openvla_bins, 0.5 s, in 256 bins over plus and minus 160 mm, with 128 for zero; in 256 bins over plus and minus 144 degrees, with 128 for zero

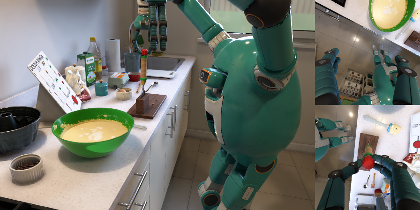R -55 -235 1120, -3 93 37, -100 -3 -1, 20, tips 0 -19 145, 12 19 146, -12 19 146. L -8 -172 691, -2 93 37, -15 -37 92, 126, tips 0 75 145, 12 -74 147, -12 -74 147. Base. Camera 497, 2 -93 -37

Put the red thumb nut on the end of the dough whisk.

126 129 126 126 178 148 11 128 128 128 128 128 128 128 128 128 128 128 128 128 128 128 255 128 128 128 128 128 128 128 128 128 128 128 128
